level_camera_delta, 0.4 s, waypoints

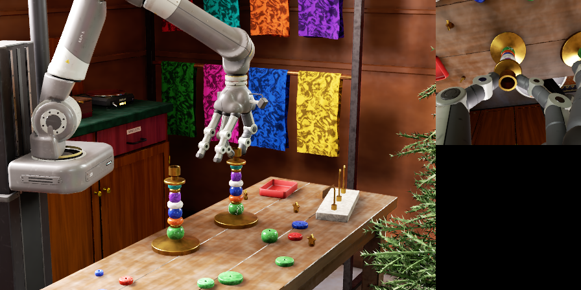R 49 457 1890, 0 100 0, -69 0 -72, 22, tips 0 -25 175, 30 105 171, 0 21 178, -30 109 170. Camera 669, 0 23 97, 100 0 0

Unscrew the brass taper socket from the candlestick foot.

R500499500500409500485t500513495i500493504m500480492r500500500
